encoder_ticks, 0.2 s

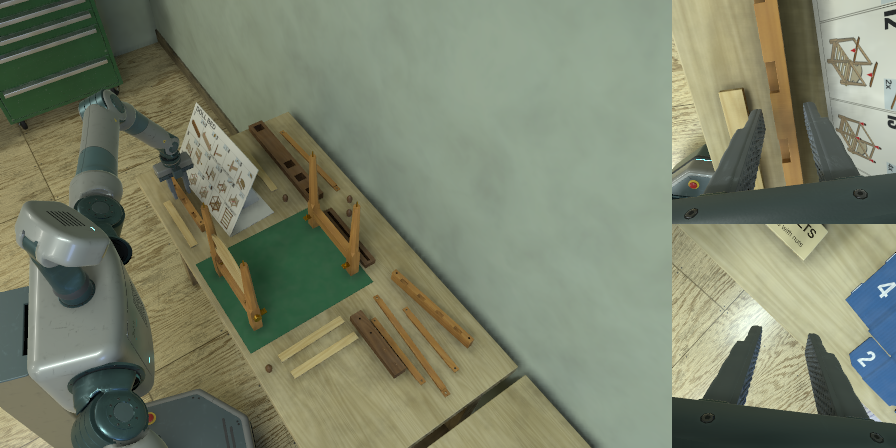R joints 51 61 -49 62 -109 86 -59, 599 -660 971, 0 0 -100, 81 -59 0, 46. L joints 66 88 -132 71 -54 29 -111, 225 799 812, 0 -1 -100, 95 30 0, 41. Torso joints 875. Base. Camera 355 -666 2448, 19 57 -80, 96 -29 2
2629,2738,1491,2753,812,3030,1380,46,2797,3052,544,2856,1437,2383,782,41,875,0,0,2048

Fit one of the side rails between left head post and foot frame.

2629,2738,1491,2753,812,3030,1380,46,2737,3009,544,2820,1531,2347,724,41,875,0,0,2048
